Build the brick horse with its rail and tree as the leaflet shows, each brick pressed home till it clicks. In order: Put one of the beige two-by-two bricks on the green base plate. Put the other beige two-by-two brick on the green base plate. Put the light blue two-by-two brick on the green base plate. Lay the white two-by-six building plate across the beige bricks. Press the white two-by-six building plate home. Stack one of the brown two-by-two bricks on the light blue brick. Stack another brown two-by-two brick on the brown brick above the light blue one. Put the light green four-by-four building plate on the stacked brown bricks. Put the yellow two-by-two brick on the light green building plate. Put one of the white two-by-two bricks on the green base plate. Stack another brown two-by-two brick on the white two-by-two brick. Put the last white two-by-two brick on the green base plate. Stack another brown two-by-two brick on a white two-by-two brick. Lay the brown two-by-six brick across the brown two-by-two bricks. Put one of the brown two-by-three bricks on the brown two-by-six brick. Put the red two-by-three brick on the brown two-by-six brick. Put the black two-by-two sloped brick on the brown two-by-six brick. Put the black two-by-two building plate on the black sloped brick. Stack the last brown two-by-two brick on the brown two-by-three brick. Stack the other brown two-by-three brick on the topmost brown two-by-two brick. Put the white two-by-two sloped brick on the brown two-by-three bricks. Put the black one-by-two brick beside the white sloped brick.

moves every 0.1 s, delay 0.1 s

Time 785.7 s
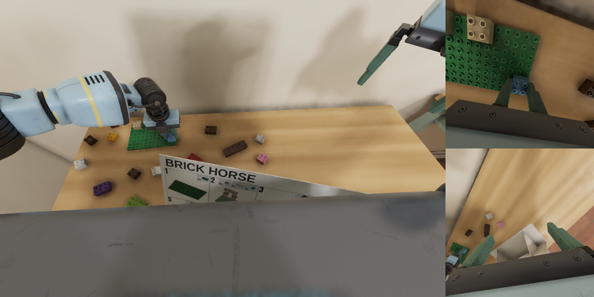C560 R579554312500600500581500441110e635528268 L444636340499600500599501515030e394553288 E497560

L500501500500500500540
L500500500500500500540
L500500499500500500540
L500500499499500500530
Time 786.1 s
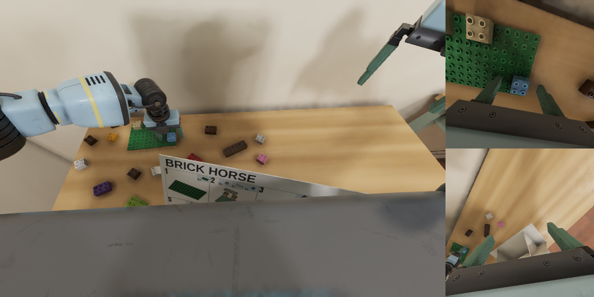C560 R579554312500600500581500441110e634528268 L444636340499600500599501515080e394554288 E497560

hold
hold
L499493498
L497479493500499500500
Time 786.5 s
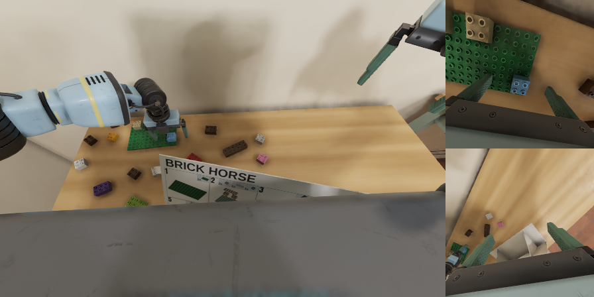C560 R579554312500600500581500441110e635528268 L444636339499600499599501515110e394554288 E497560

L493474485501494500500
L489480475500487500500
L488489470500482499500
L488494470500481499500
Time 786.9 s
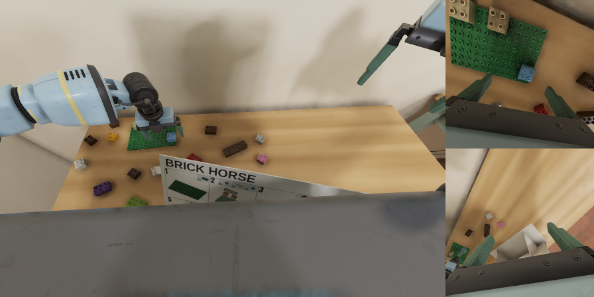C560 R579554312500600500581500441110e634528268 L441628333499600500597501524110e387549284 E497560

L488498471499481500500e480496483
L488499472499481500500e482495484
L489500474500481500500
L490500474500481500500
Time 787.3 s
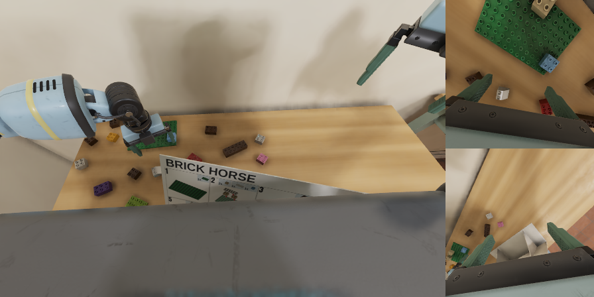C560 R579554312500600500581500441110e635528268 L436626320500600500586500551110e378547276 E497560

L490499474500481500500
L489500474499481500500
L489500474499481500500
L489500473500481500500
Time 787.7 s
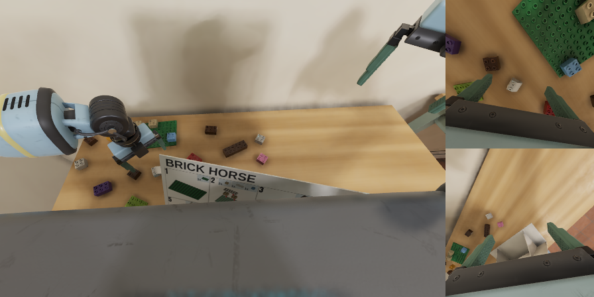C560 R579554312500600500581500441110e635528268 L432626309500600500568500573110e371547269 E497560

L489500472500481500500
L488500470500481499500
L488500471500483499500
L489500472500485500500
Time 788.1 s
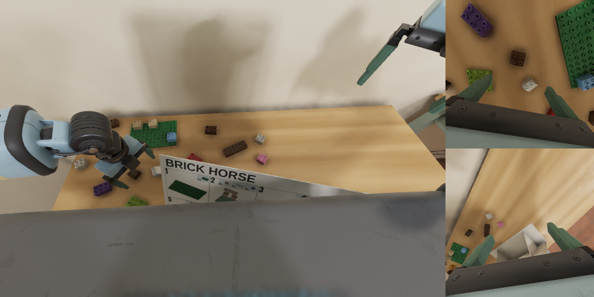C560 R579554312500600500581500441110e635528268 L427626297500600500545500589110e364548258 E497560

L492500479500489500500
hold
L499500498
hold
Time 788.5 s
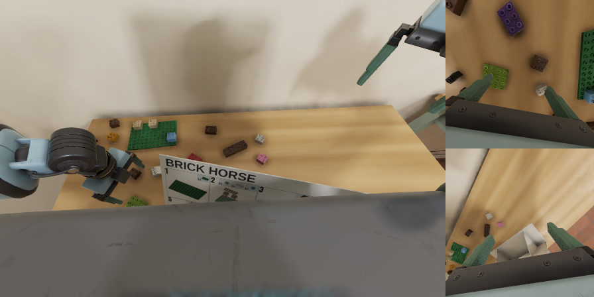C560 R579554312500600500581500441110e635528268 L424626288501600501530499595110e360548250 E497560

hold
B496502505
B486506518
B472511536
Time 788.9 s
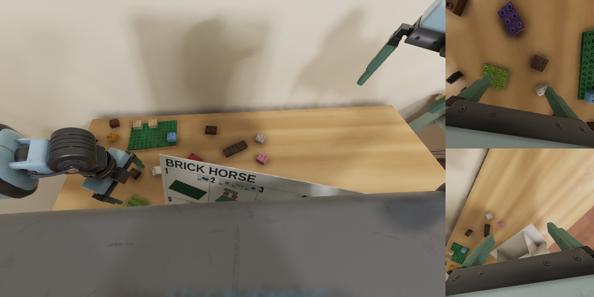C560 R579554312500600499581500441110e634528267 L424626288500600500530500595110e360548250 E497560

L499499497500500500500 B460515552
B454517560
B453517560
B459515553
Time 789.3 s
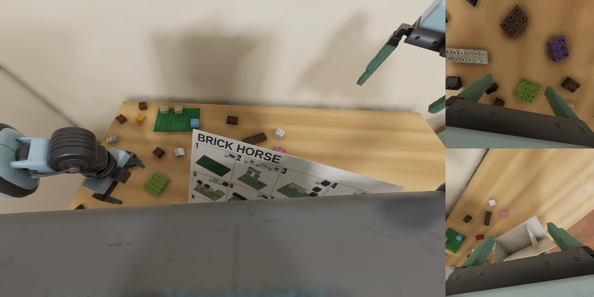C560 R579554312500600500581500441110e635528268 L424626288500600500530500595110e361548251 E497560

L501500501 B470511539
B484506521
hold
hold
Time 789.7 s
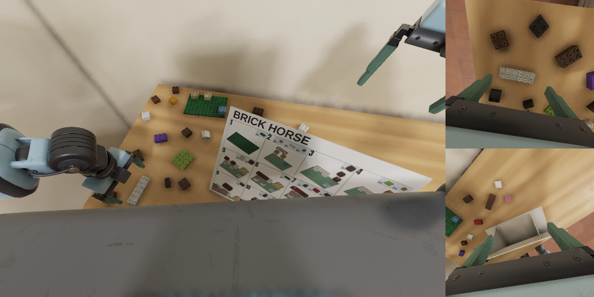C560 R579554312501600500581500441110e635528269 L424626288501600501530499595110e361548252 E497560

hold
hold
hold
hold
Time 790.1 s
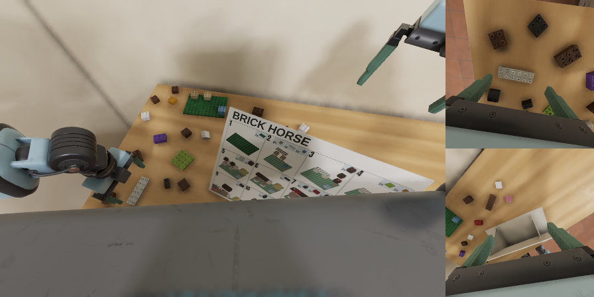C560 R579554312500600500581500441110e634528268 L424626288500600500530500595110e361548250 E497560

hold
L500509498
L500519495500499500500
L500526494
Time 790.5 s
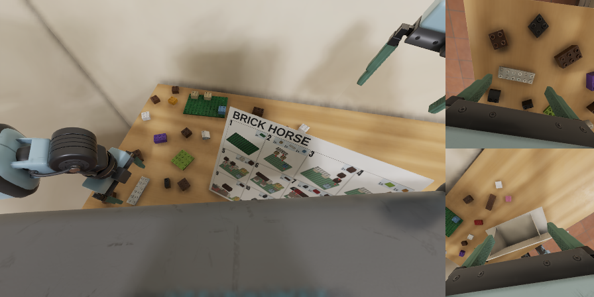C560 R579554312500600500581500441110e634528268 L424627288500600500530500595110e361549251 E497560

L500527496500499500500
L500522498
L500515499
L500507500
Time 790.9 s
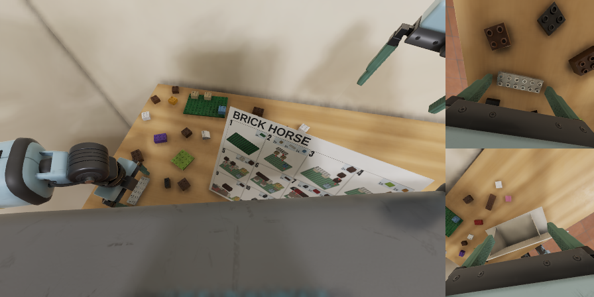C560 R579554312500600500581500441110e635528268 L424637286500600500529500596110e362553252 E497560

hold
L500500500
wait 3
L501500500
L501500501
hold
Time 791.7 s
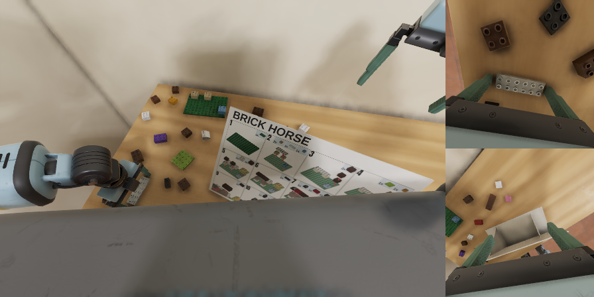C560 R579554312500600500581500441110e635528268 L424639286500600500529500596110e362554252 E497560

hold
hold
L500500500501499500460
L500500500501499500460
L500500500500500500460
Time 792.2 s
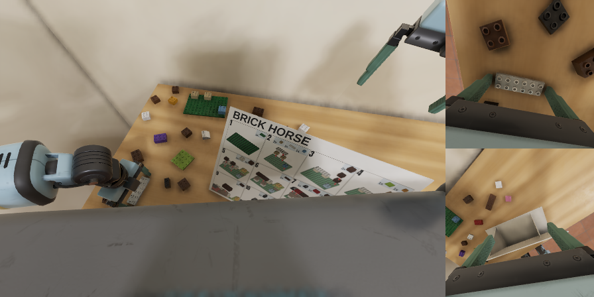C560 R579554312500600500581500441110e635528268 L424639286500600501528499596107e362554252 E497560

L500500500499501500460
L500500500500500500490
L500500500500500500490
L500493501500500500490
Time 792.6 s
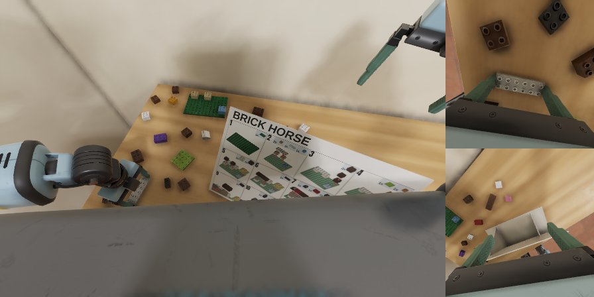C560 R579554312500600500581500441110e635528268 L424639286500600501529499596095e362554252 E497560

L500481504
L498473513500504500500
L497473527500510500500e502485509
L496478536500515500500e506486515
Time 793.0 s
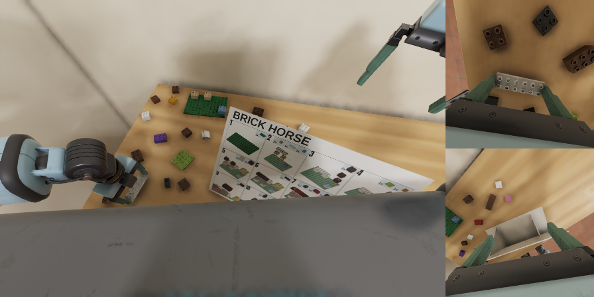C560 R579554312500600500581500441110e635528268 L424632289500600501531499595095e361552252 E497560

L496483538500517500500
L496488537500517500500
L496490536500517501500
L496491537501517501500
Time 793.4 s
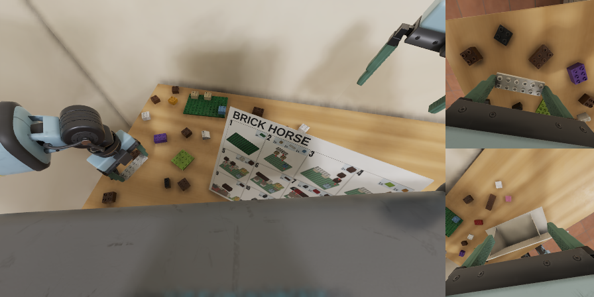C560 R579554312500600500581500441110e635528268 L422625304501600500552500585095e364547258 E497560

L496490539501517500500
L497491536500514500500
L497492530500511500500e511495515
L498495520501507500500e507494510
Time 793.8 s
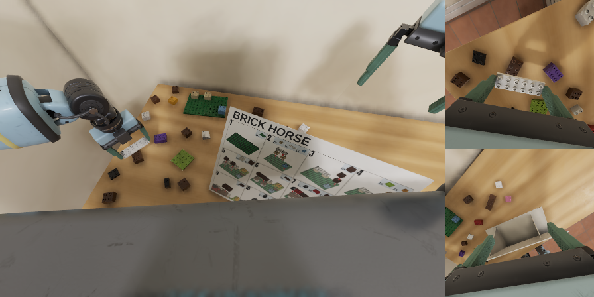C560 R579554312500600500581500441110e635528268 L420621320500600500571500571095e369546266 E497560

L499498509501503500500e503497504
hold
hold
hold
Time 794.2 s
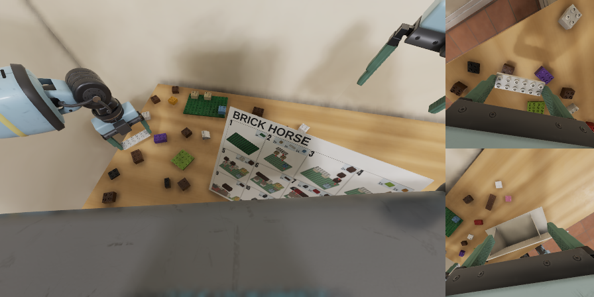C560 R579554312500600500581500441110e635528268 L419620325500600501575499566095e371545269 E497560

hold
B501499499
B505497489
B513492473
B521487455
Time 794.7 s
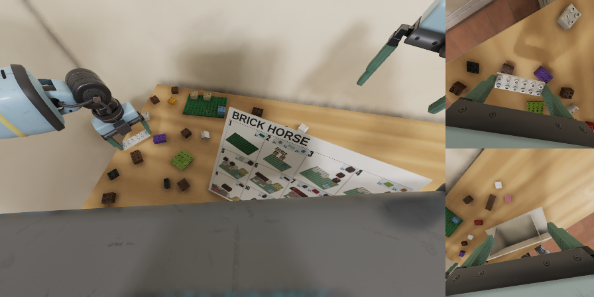C560 R579554312500600500581500441110e635528268 L419620326501600501575499566095e371545269 E497560

B527483444
B529482440
B527483443
B522487453
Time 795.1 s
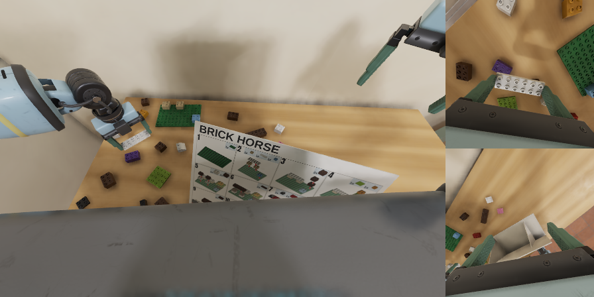C560 R579555312500600500581500441110e634528267 L419620325500600500575499566095e371545268 E497560

L499499499 B514492471
hold
hold
hold
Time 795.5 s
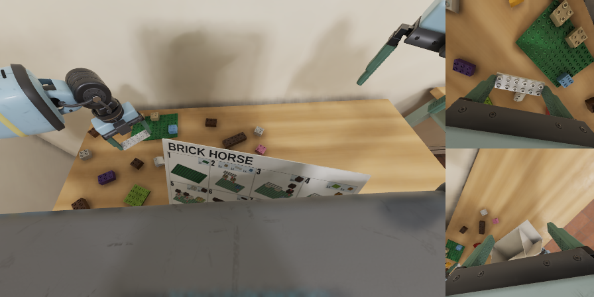C560 R579555312500600499581500441110e634528267 L419620325500600500575500566095e370545268 E497560

hold
hold
hold
hold
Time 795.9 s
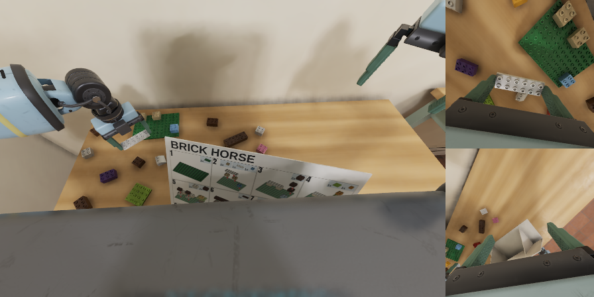C560 R579555312500600500581500441110e634528268 L419620325500600501575499566095e371545268 E497560

L499501514500505500500
L498503530500510500500
L497504539500513500500
L496504541500516500500
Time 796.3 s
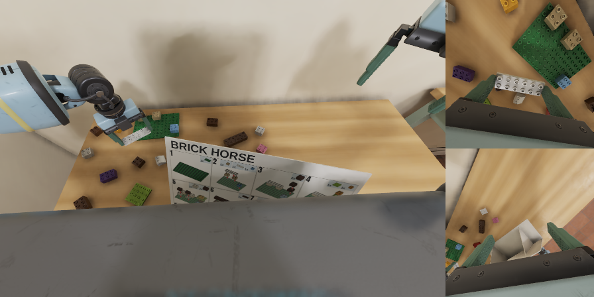C560 R579554312500600500581500441110e635528268 L419620332501600500580499560095e374545272 E497560

L496503541501517500500
L496503540501517501500
L496505540501517501500
L496507541501517500500
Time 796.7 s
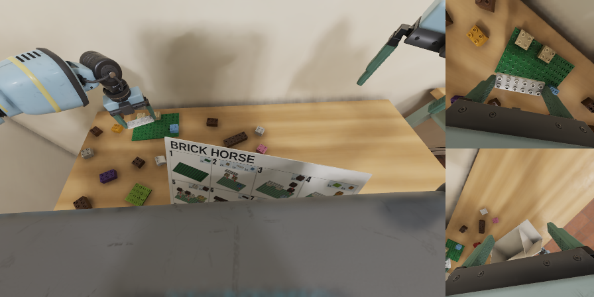C560 R579554312500600500581500441110e635528268 L416622349501600500592499540095e384548282 E497560

L496513537501516500500
L497517530501513501500
L499515517501507501500
L499510506
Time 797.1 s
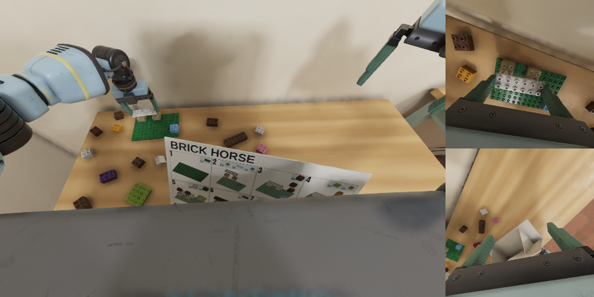C560 R579554312500600500581500441110e635528268 L414627364501600500598499518095e399553291 E497560

L499505501
hold
hold
L500500500
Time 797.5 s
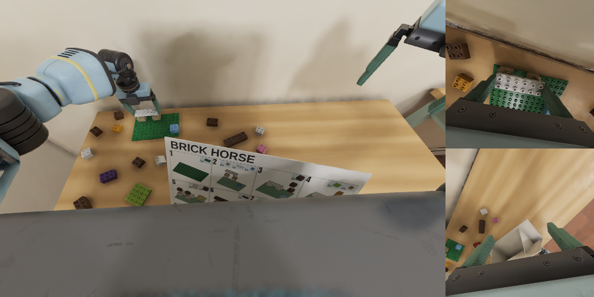C560 R579554312500600500581500441110e635528268 L414630366500600501599500516095e401555292 E497560

hold
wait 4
L500500499
hold
L500500500500501500500
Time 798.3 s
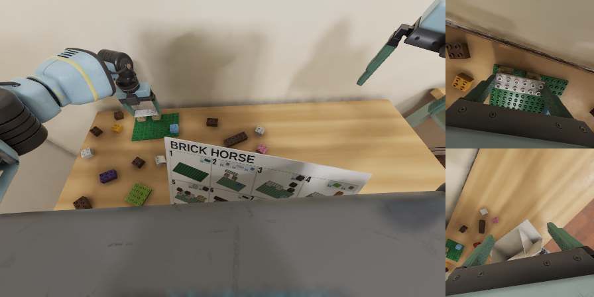C560 R579554312500600500581500441110e635528268 L414630365500600501599500516095e401555292 E497560

hold
L500500500
hold
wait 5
L499503501499499500500
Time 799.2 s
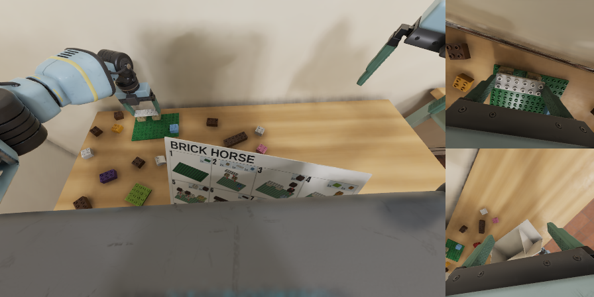C560 R579554312500600500581500441110e635528268 L414630365500600501599500515095e401555292 E497560

L498506502
L499507502
L500505501
L500504500
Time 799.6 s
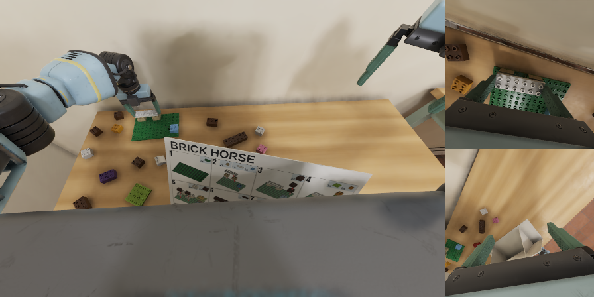C560 R579555312500600500581500441110e635528268 L414632366500600500599500516095e403556293 E497560

L500504500
L500508500
L500512500
L500513500
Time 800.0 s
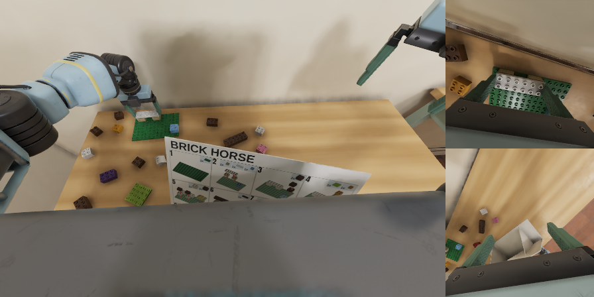C560 R579554312500600500581500441110e634528268 L413633366500600500599500516095e404557293 E497560

L500512500499500500500
L500509500
L500506500
L500505500
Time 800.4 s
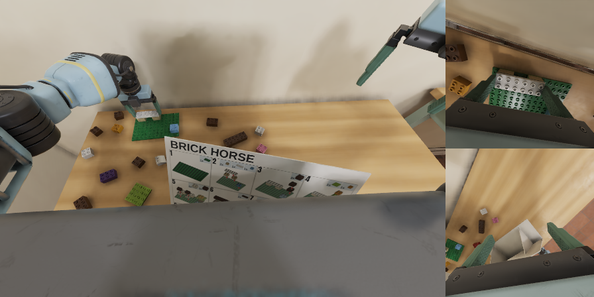C560 R579555312500600500581500441110e634528268 L413633366500600499599500516095e404557293 E497560

hold
hold
L500508500
L500511500
L500512500
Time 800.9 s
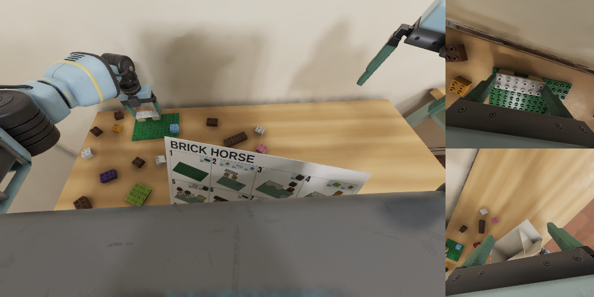C560 R579554312500600500581500441110e634528268 L413633366500600499599500516095e404557294 E497560

L500511500
L500508500
L500505500
hold
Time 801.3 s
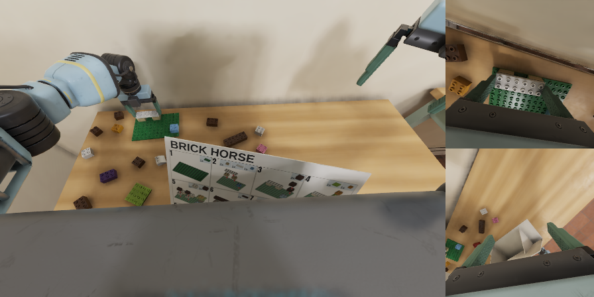C560 R579555312500600500581500441110e634528268 L413633366500600499599500516095e404557293 E497560

hold
hold
L500503500500500500515
L500502500
L500501500
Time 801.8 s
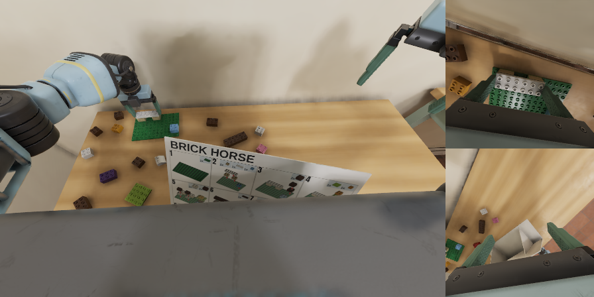C560 R579554312500600500581500441110e634528268 L413633366500600499599500516098e404557293 E497560

L500496500
L500490500
L500486500
L499490500
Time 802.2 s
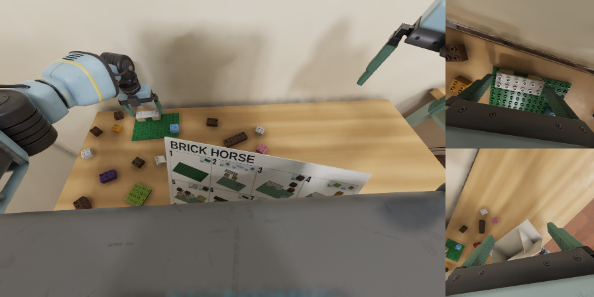C560 R579554312500600500581500441110e635528268 L414632366500600499599500516110e403556293 E497560

L500497499500500500500
hold
L500500500
L500500501500500500460
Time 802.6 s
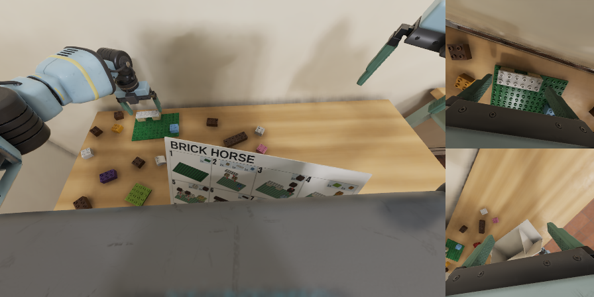C560 R579554312500600500581500441110e635528268 L414629366500600500599500516110e402555292 E497560

L500500501500500500460
L500500500500500500460
L500501500500500500460
L500502500500500500466
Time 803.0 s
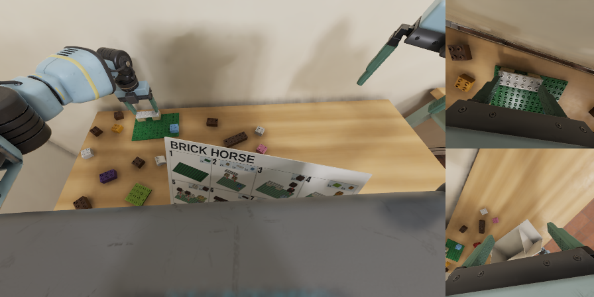C560 R579554312500600500581500441110e635528268 L414629366500600500599500516072e402555292 E497560

L500503500
L500505500
L500509500
L501513500
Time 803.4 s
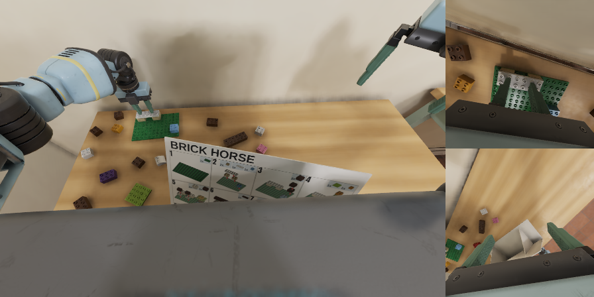C560 R579554312500600500581500441110e635528268 L413630366500600500599500516038e403555293 E497560

L500515500
L500518500
hold
L500515499
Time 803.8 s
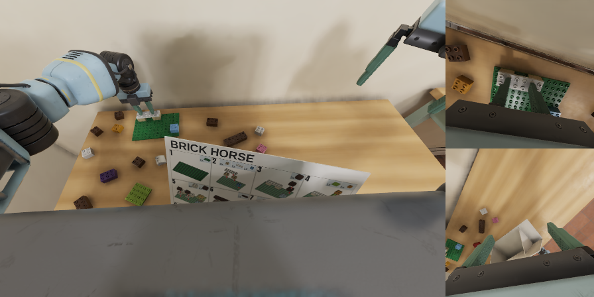C560 R579555313500600500581500441110e634528269 L413631367500600500599500516038e404556294 E497560

L500509499
L500501499
L500495499
L500490499
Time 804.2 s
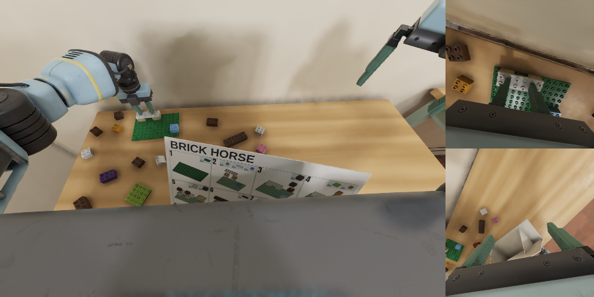C560 R579555312500600500581500441110e635528268 L413631366499600499599501516038e403556293 E497560

L501490500
hold
hold
hold
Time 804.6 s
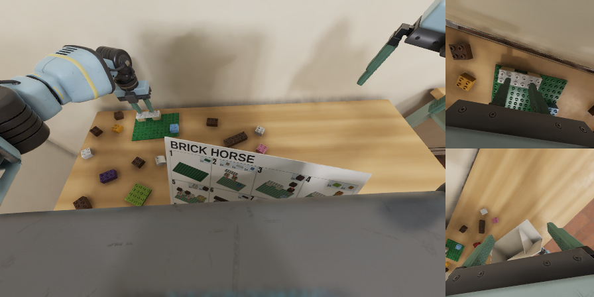C560 R579554312500600500581500441110e634528268 L414628366500600500599500516038e402554293 E497560

L491486497500497500513
L482472493500493500500e477480491
L475460490501490500500
L473456488500488500500
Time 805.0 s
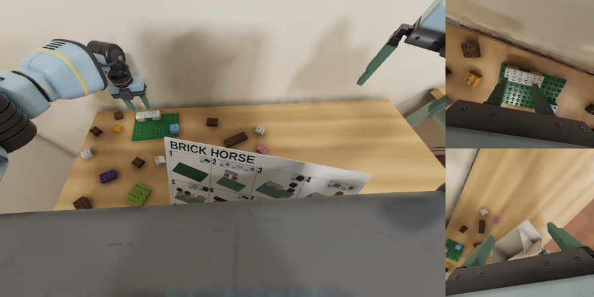C560 R579554312500600500581500441110e634528268 L410622365500600500598500521051e397550290 E497560

L472452489499486500500
L471454489499485500500
L467459487500484500500
L462467485500484500500
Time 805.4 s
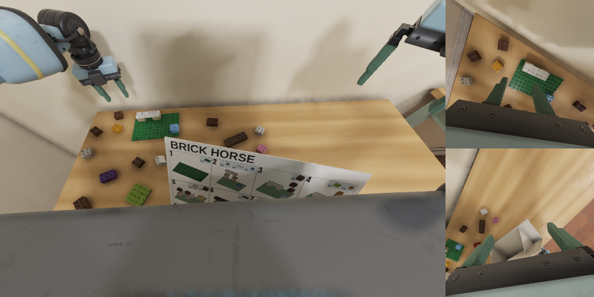C560 R579554312500600500581500441110e635528268 L398602360500600500592500540051e386540284 E497560

L459491484499484500500
L459517484499484500500
L462536486500484500500
L466543488500485500500
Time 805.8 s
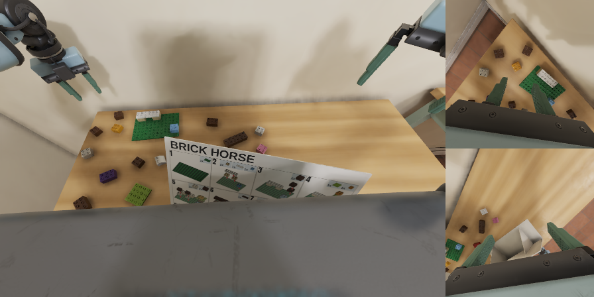C560 R579554312500600500581500441110e634528268 L381597353500600500579500561051e377538276 E497560

L469546488500485500500
L472547489500486500500
L476545491500488500500
L483540494500491500500
